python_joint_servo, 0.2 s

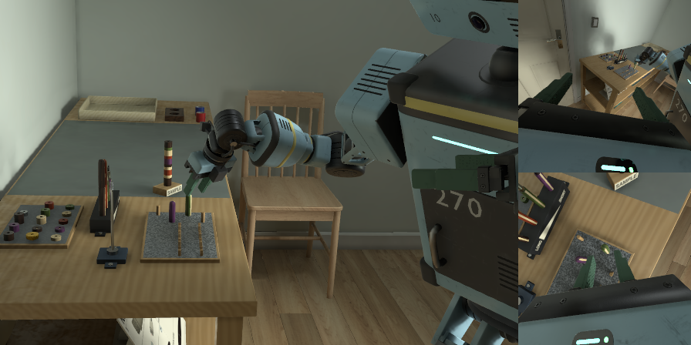R joints -21 43 58 118 -149 93 66, 206 -708 90, 6 -55 -83, -100 -10 0, 34. L joints 70 46 -16 131 -77 61 -12, 405 109 393, 21 -95 -23, -98 -21 -5, 110. Torso joints 427. Base. Camera 1001 497 587, -61 -74 -30, -78 62 6
right.servo_j([-0.360, 0.752, 1.016, 2.067, -2.597, 1.628, 1.144])
right.gripper.move(0.034)
left.servo_j([1.228, 0.805, -0.286, 2.295, -1.346, 1.069, -0.206])
left.gripper.move(0.110)
torso.move(0.427)
base.move(0.000, 0.000, 0.000)

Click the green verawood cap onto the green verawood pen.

right.servo_j([-0.358, 0.750, 1.008, 2.051, -2.601, 1.612, 1.139])
